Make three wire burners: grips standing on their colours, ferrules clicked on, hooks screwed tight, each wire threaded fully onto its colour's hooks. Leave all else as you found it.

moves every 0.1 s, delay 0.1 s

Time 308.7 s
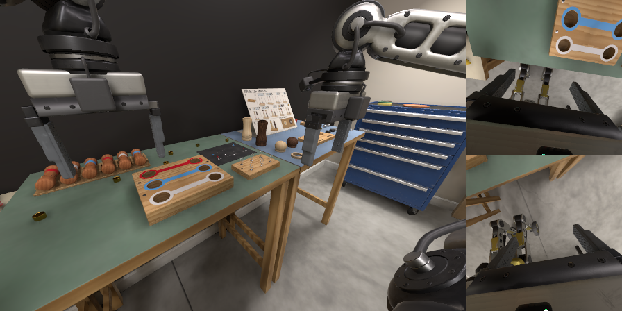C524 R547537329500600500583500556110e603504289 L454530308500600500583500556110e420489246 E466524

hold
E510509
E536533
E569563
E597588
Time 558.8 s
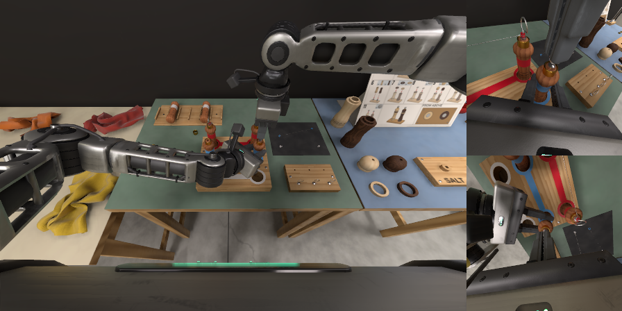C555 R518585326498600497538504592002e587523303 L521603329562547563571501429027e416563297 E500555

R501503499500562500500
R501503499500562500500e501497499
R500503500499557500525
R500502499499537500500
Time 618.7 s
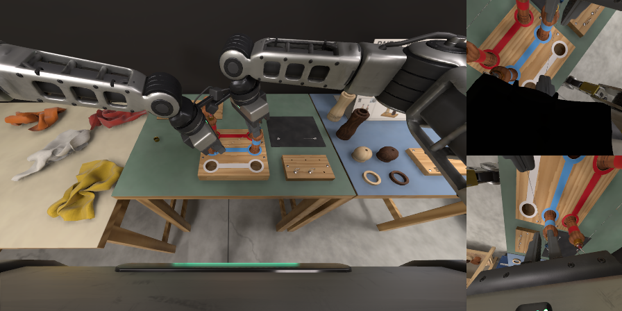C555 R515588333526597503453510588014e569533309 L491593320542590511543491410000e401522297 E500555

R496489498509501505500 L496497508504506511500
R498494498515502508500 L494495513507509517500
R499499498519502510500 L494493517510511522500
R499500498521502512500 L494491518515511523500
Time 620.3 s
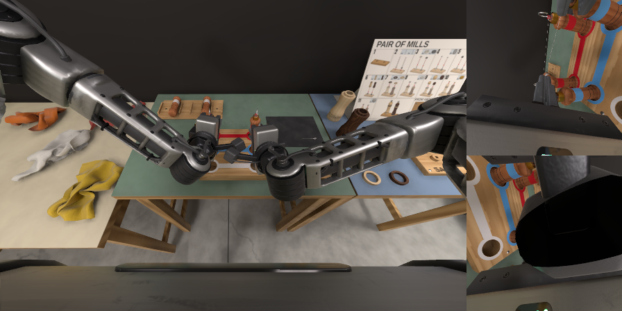C555 R513587331484536592494407535011e590550298 L488586343522523595490597478000e424527308 E500555

R500500499512501507500e497513498 L500507499518501490500e492547495
R500499500507501503500 L499504497512499493500e498533496
L499503496507498496500e499524496
R500499500501500500500 L500501498503499498500
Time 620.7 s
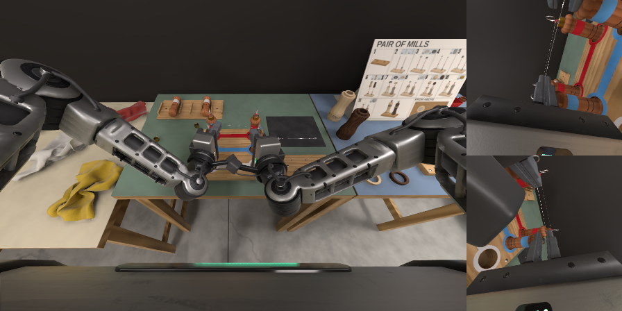C555 R513587331484524596500403524011e589553298 L487588342523503597500600496000e422540307 E500555

L500501500501500499500
hold
L500500500
hold
hold
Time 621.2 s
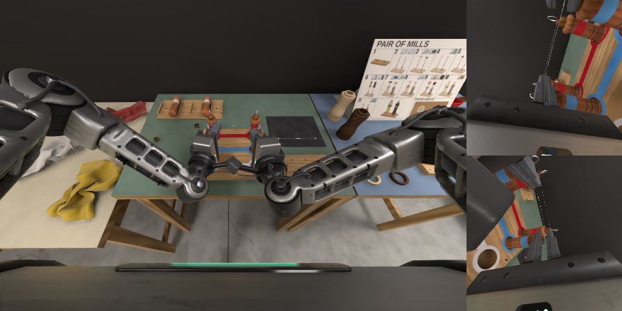C555 R513586331483523596500403524011e589553298 L487588342522501597502600498000e421543306 E500555

L501500499495499501500e493500498
L501500499491499502500e487502495
L500500499e488504495
L499500498498500501500e491505496
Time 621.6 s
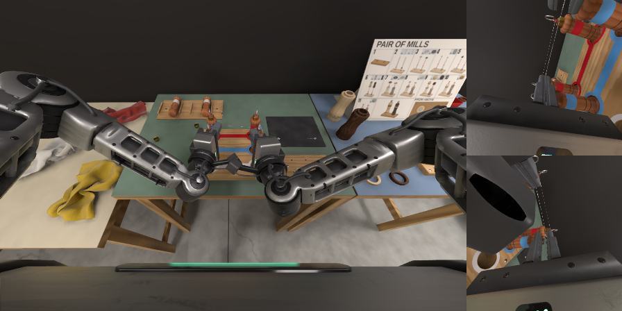C555 R513587331483523596500403524011e589553298 L488588342521510597500600490000e418544305 E500555

L499500497e493507496
L499499496e494507496
L499499496500498500500e497510496
L499499497500497500500e498509497
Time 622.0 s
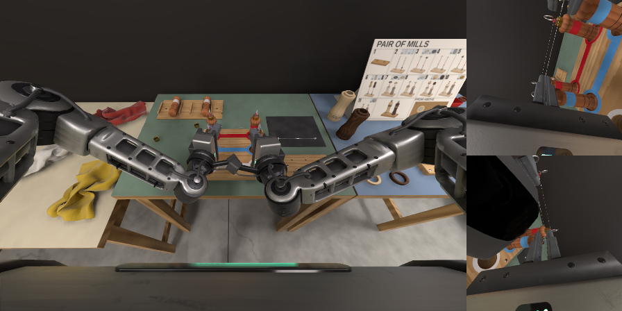C555 R513586331483523596500403524011e589553298 L487588340521510597500599490000e416546304 E500555

L499500497500497500500e500510497
L499500497500497500500e501510497
Le499506498
hold
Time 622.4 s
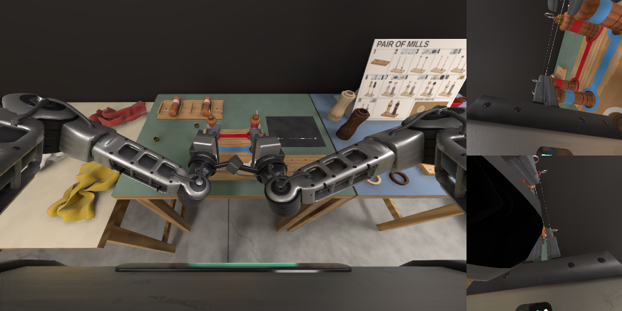C555 R513587331483523596500403524011e589553298 L487588339517510598500599489000e415550302 E500555

hold
L500500500
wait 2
R499501503 L500500500497500501500
R499502507 L500500499493500501500
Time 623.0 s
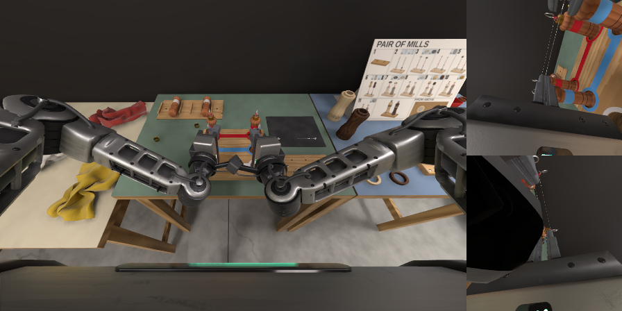C555 R513587331483523596500403524011e589553298 L487588339516512598499599488000e415550302 E500555

R498502510 L500499498491500500500
R499502512 L499499498491500500500
R498502512499501501500 L500500499
R498502512 L500500500498500500500
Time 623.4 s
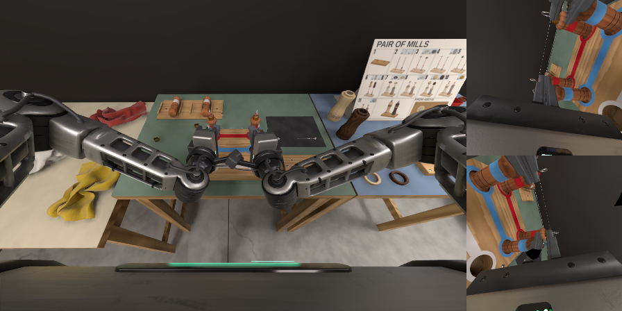C555 R512588336484524596501403524011e588553298 L487588338517523596499597477000e413548302 E500555

R497502509
R499502507 L500500500
R499501504
R500500502500500500489
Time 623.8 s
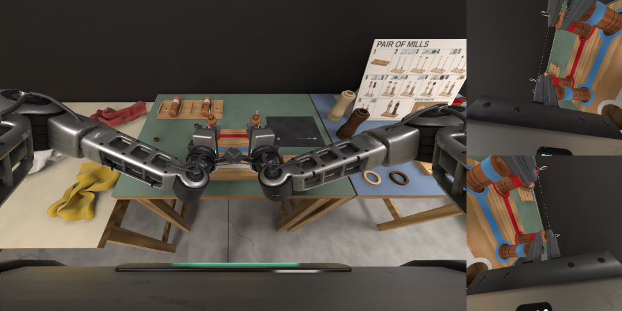C555 R512588339484524596501403524011e588553298 L487588338516524596499597476000e413548302 E500555

R500500500
hold
hold
R500500500499500500500 L500500500499500500500
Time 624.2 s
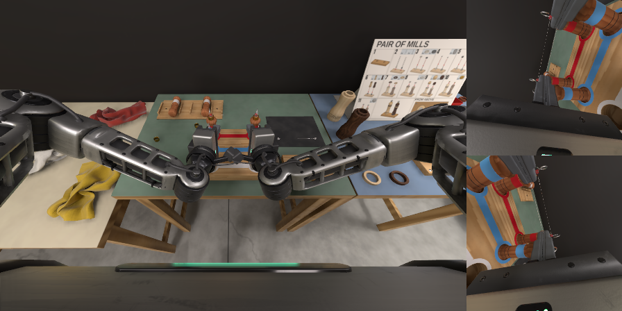C555 R512588339484524596501403524000e588553298 L487588338516523596499597476000e413548302 E500555

R500501499491500500500 L499500499492500500500
R500501498483500500500e506483503 L499500499483499500500
R500501498474500500500 L499500498474499501500
R501501498469500500500 L499500498469500501500e490471500
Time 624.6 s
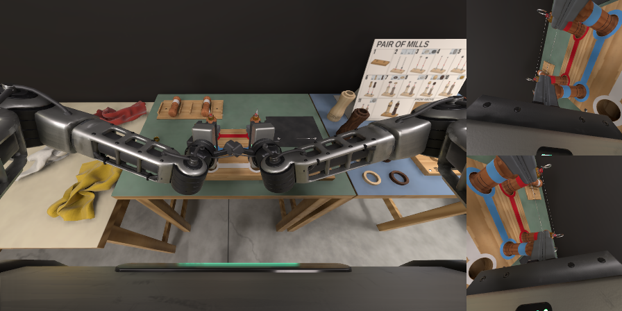C555 R511589339484545588501411546000e590547299 L487588338515545588499589455000e410543302 E500555

R500501496469500500500 L498500497469500500500
R500500496471500500500 L498499497470499500500
R500500497471500500500 L498499498471499500500
R501500497471500500500 L499499498471499500500
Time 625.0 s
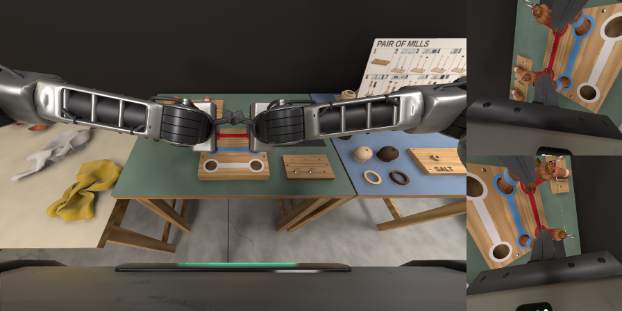C555 R511589337483578560501439579000e592538300 L486587337515578560499561421000e407532301 E500555

R501500497470500500500 L498499499470499501500
R501499498469500500500 L498499499469499501500
R501499498468500500500 L498499499468500500500
R501499498468500499500 L498499499468500500500
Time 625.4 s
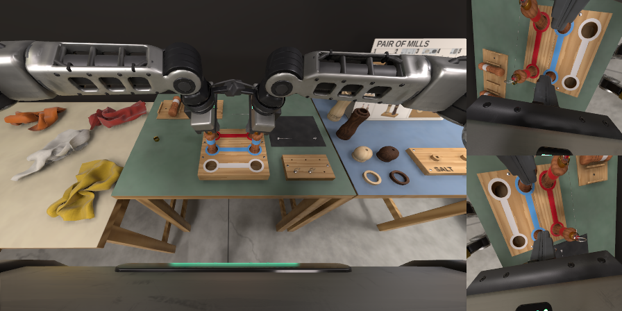C555 R511588336482596520501480598000e589534302 L486586336515597520500521402000e409529303 E500555

R501499497468500499500 L498499499468499501500
R501498497468499500500 L498499499468499501500
R501498498468500500500 L498499499468500501500
R501499498470500500500e469505510 L498498499470500501500e533507510
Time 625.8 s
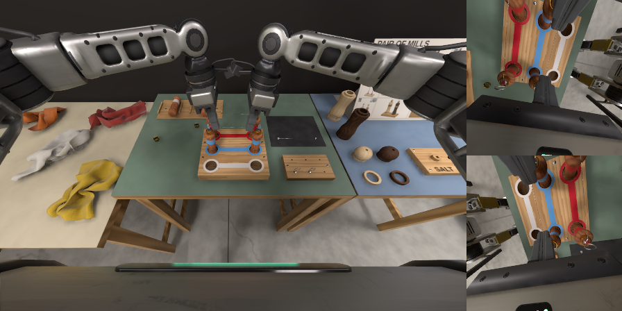C555 R511587335482595474501527596000e578536306 L486585335515595474500474403000e419532307 E500555

R501500499481500500500 L499499499481500501500
R502500500 L499500500494500500516
hold
hold
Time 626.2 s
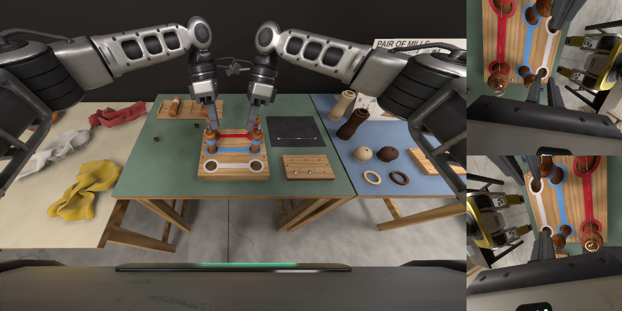C555 R511587335482589458501543590000e573537308 L486585335515590459500458409016e425533309 E500555

L500501500500500501500
R500500500 L500501500503500501500
L500502501517501499500
L500503503531503497500
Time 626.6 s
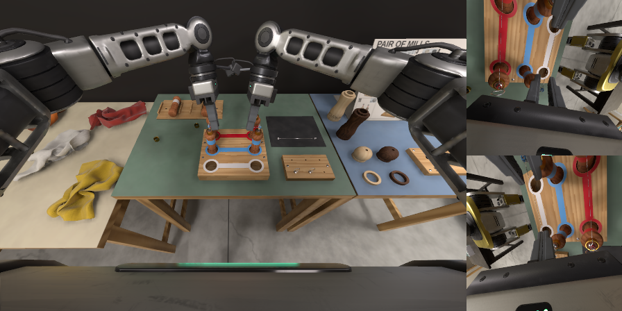C555 R511587335482589458501542591000e573537307 L486586335515594468499468405016e421532307 E500555

L500502504539503496500
L501501504542503496500e464488484
L502500504542504496500e470489485
L502499503540504496500e479497488
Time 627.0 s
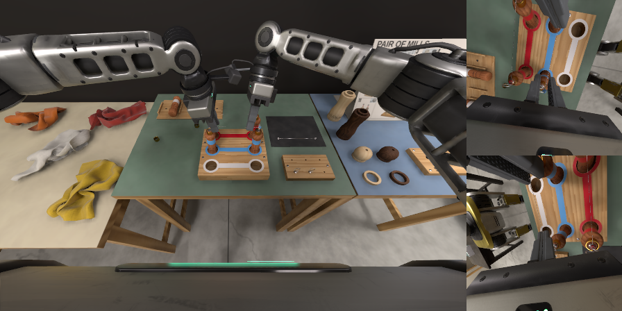C555 R511587335482589458501542591000e573537308 L486587337520595526495527404016e407528301 E500555

L502499502537504496500
L502500502535503497500
L502498503534503497500
L502497503534503496500
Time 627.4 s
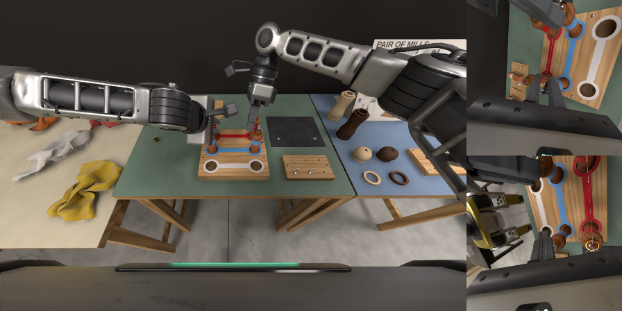C555 R511587335482589459501542591000e573537308 L487587338527568568493572431016e401535298 E500555

L502497502535503496500e498532494
L501497502535503497500
L502496502536503497500
L502495502537503496500
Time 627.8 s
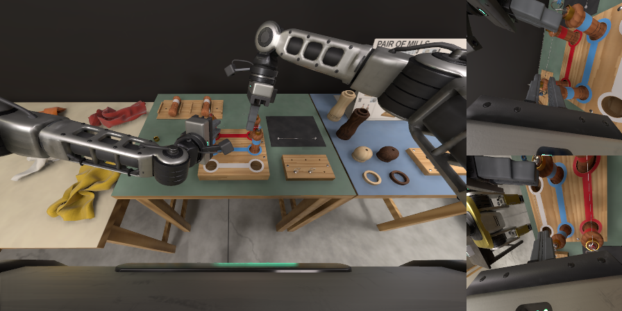C555 R511587335482589459501542591000e573537308 L487586339532532589495595468016e401545296 E500555

L502496500535503496500e509528495
L501497498523502498500
L501498498510501499484
hold
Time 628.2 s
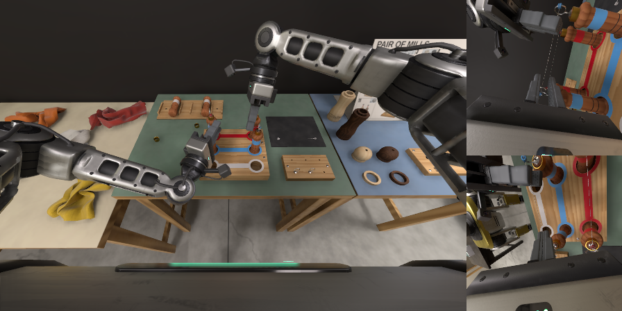C555 R511587335482589459501542591000e573537308 L488585338536492593499600509001e404557293 E500555

L500499501
hold
hold
hold
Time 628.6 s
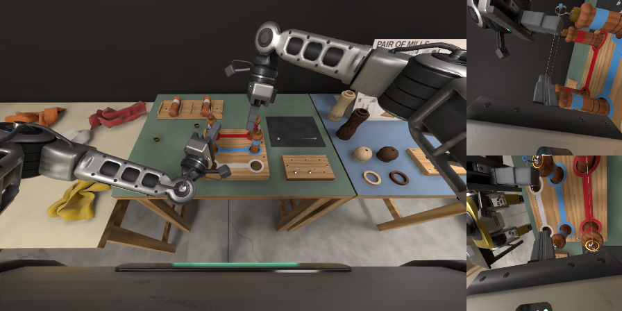C555 R511587335482589459501542591000e573537308 L488585338536492593499600509000e404557293 E500555

R500500500500500500516
hold
hold
hold
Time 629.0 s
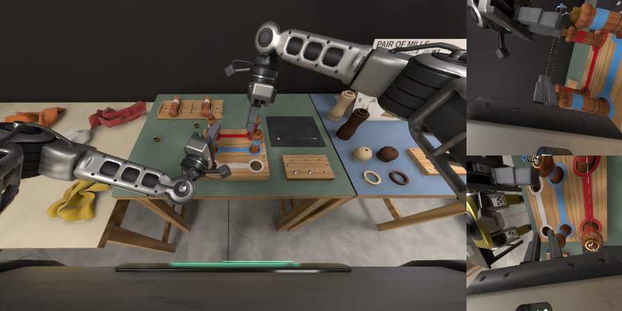C555 R511587335482589459501542591016e573537308 L488585338536492593499600509000e404557293 E500555

R500501501507499500500
R501502502522499501500
R502502504534499502500
R502501504539498503500
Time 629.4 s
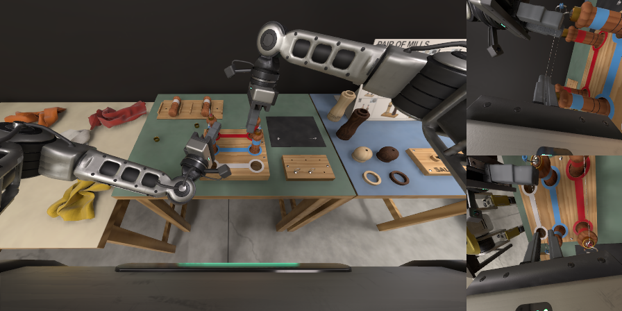C555 R511588336481597485499515599016e582535305 L488585339536492593499600509000e404557293 E500555

R500501504542498503500e534493484
R500499504543497503500e528494485
R500498503540497503500e522501487
R500499502536497503500
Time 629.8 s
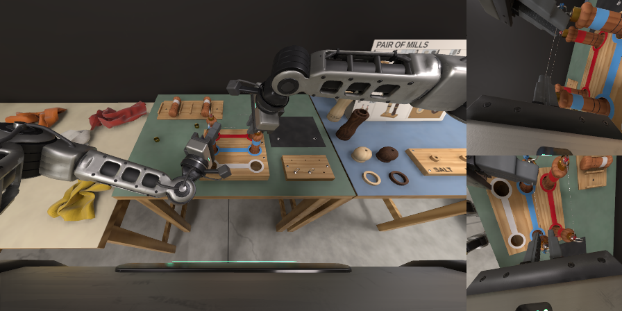C555 R512588337477587543496455589016e595534299 L488585338536492593499600509000e404557293 E500555

R499498503535498503500
R499497503535498503500
R500497503535498503500
R501496503535498503500e502531490
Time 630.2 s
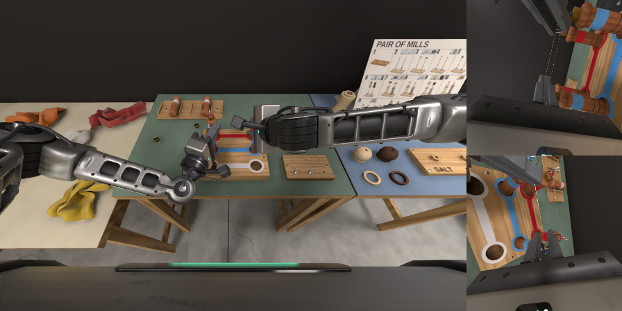C555 R512587338472555579497417556016e598544294 L488585339536492593499600509000e404557293 E500555

R500496503536498503500e499532490
R500495502536499503500e496531491
R500495501536499502500e493530492
R500495500532498502500e492523494
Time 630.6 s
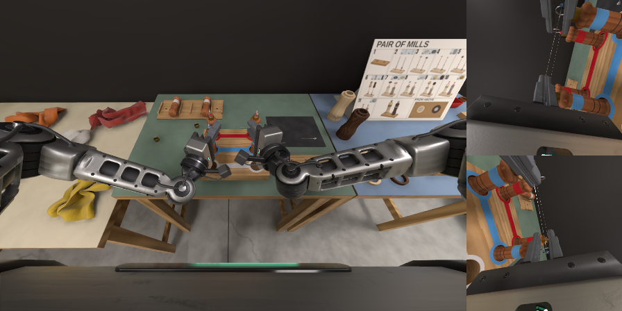C555 R512586339469508595500400508016e597557291 L488585339536492593499600509000e404557293 E500555

R500497499519498501500
R499498499507499500484
R499499500501500500500
hold
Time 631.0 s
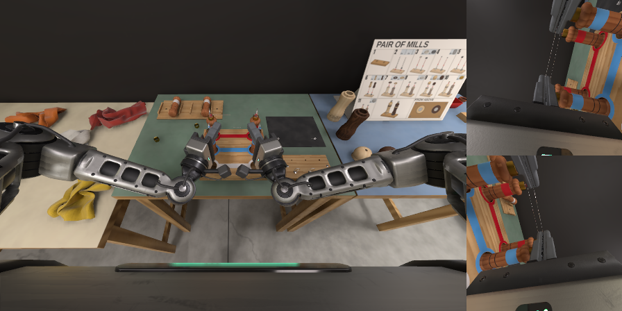C555 R512585338467491594501400491000e595561290 L488585339536492593499600509000e404557293 E500555

hold
R500500500496500500500 L500500500496500500500
R500501501483500500500 L500502501483500500500
R501502501470500500500e511477504 L500503501470499500500e489476503
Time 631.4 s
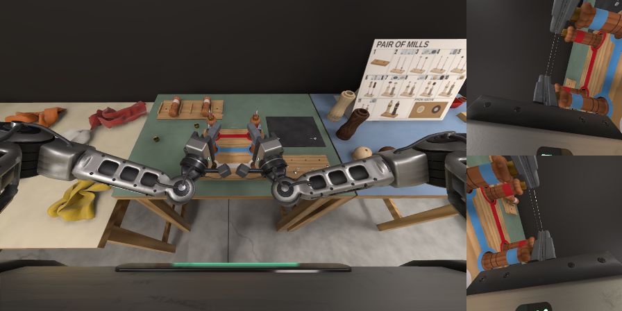C555 R512586339468502595501400502000e597559290 L488585339536502593499600498000e402555293 E500555

R500502500465500500500 L500502500465499501500
R500502500464500500500 L499502499465500501500
R500502500465499500500e506462507 L499502499465500500500e493461504
R501502499466499500500 L499502499465500500500
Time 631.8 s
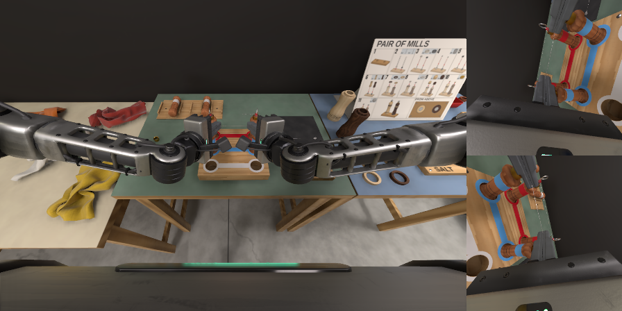C555 R512586339467548581501414551000e600545292 L488586339535548581498586450000e399541295 E500555

R501502499466500500500 L499502500466499501500
R501502499466501500500 L499502499466499501500
R501502499467501500500e497482505 L499502499467499500500
R501502499467500500500e497495504 L499501500467499500500e507490505
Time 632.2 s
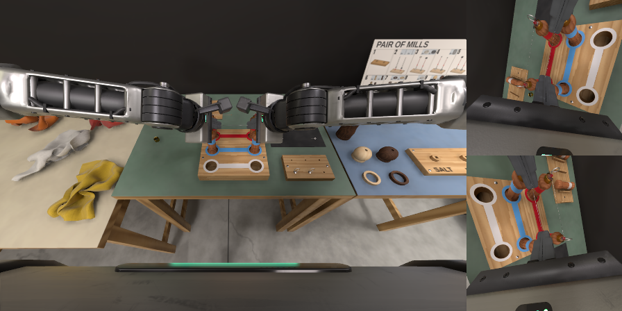C555 R512586339467580550501447585000e600533295 L488586339535580549499553415000e400527297 E500555

R501502499465500500500 L498502499466499501500
R501502499464500500500 L498503499464499501500
R502503499464500500500 L498503499464499501500
R502503499464500499500 L499502499463500501500
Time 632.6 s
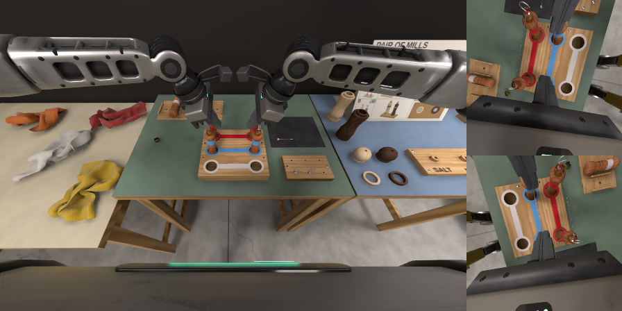C555 R511587338465594505501495600000e593533300 L488586339534594505500505400000e406528301 E500555

R502503498463500499500 L499503498463500501500
R502502498463500500500 L499503498464499500500
R502502498466499500500e459509515 L499502498466499500500
R501502498469499500500 L498502498469500501500e544515512
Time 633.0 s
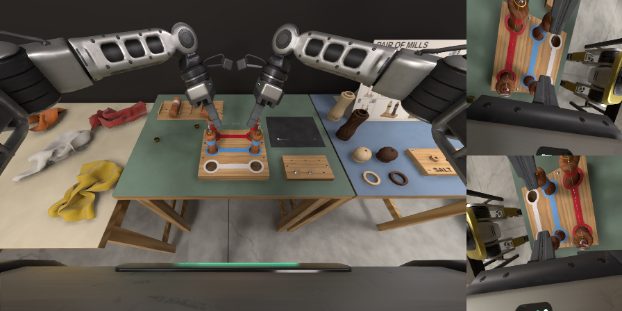C555 R511587338465585462501541591000e582536305 L488587338534586462500460408000e417532306 E500555

R501501499475500499500 L498502498474500501500
R502502499486500499500 L499501500486500501500
L499501500
hold
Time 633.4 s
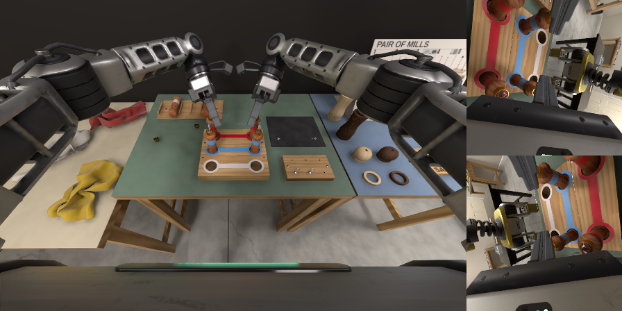C555 R511587338465571438500566575000e566540309 L488586338534571438500434425000e434538310 E500555

R501500500500500499500
hold
hold
R501501500501500500516
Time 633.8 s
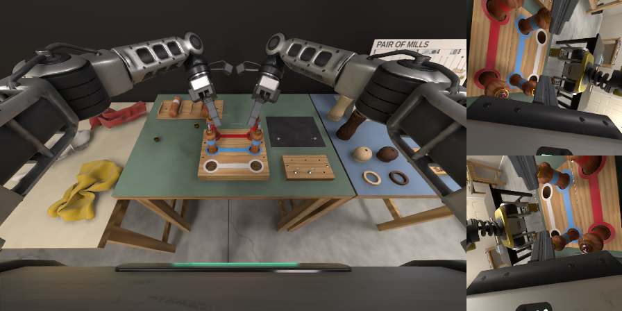C555 R511586338465570438500566575000e565540309 L488586338534571438500434424000e434538310 E500555

hold
hold
R500501500500500499500
R500501501503500499500 L500500500500500500500
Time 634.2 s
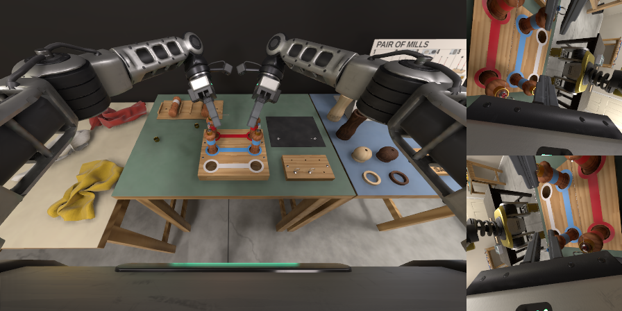C555 R512587338465571438500566575016e566540309 L488586338533571438500435424000e433537310 E500555

R500501502514500499500e524490496
R500501502525501500500
R501502502532501500500
R501501503535500500500e542483486
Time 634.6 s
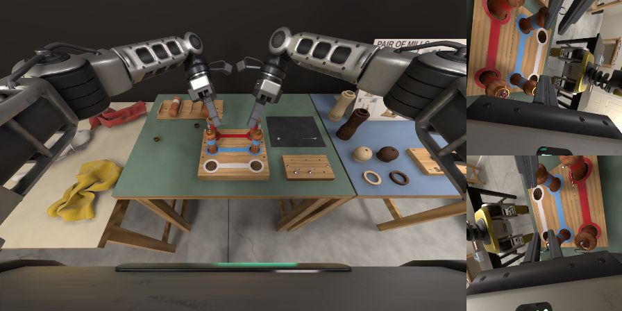C555 R512587339466587464501539592016e580535306 L488586338534571438500435424000e433537310 E500555

R500501504536500499500
R499500503537500500500
R499500503537500500500
R499499503537500500500
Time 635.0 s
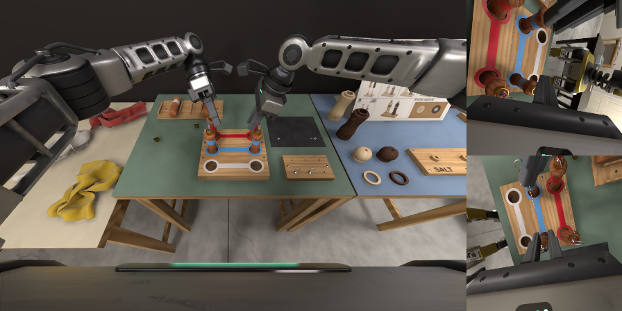C555 R512588340467593515502485599016e594529299 L488586338534571438500435424000e433538310 E500555

R499499503535500500500
R499498503534500500500
R499498502527500500500
hold
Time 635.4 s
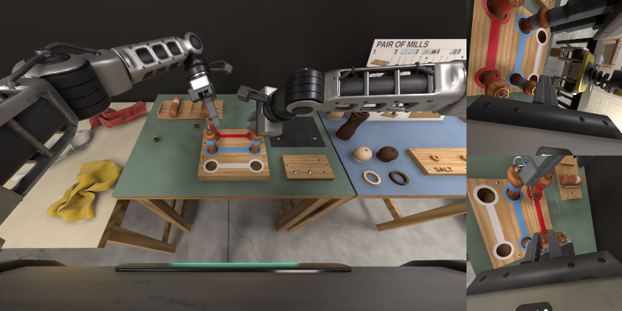C555 R512587341467576556502441581016e599532295 L488586338534571438500435424000e433538310 E500555

R500499501504500500484
hold
hold
hold
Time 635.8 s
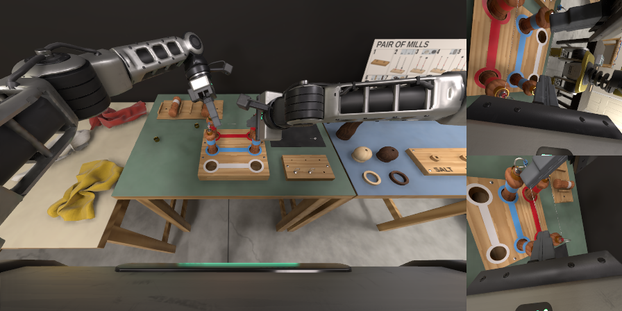C555 R512587341467574558502439579000e599533295 L488586338534571438500435424000e433537310 E500555

L500500500500500500516
hold
hold
hold
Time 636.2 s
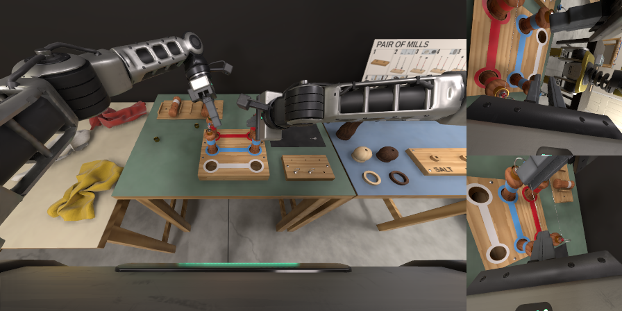C555 R512587341467574558502439579000e599533295 L488586338534571438500435424016e433537310 E500555

R500501500497500500500 L499499501
R500502500491500500500 L497495504500499500500
R500502500487500500500 L496492506501494503506
R500502499486500500500e497488504 L495490507503486508500e482485499
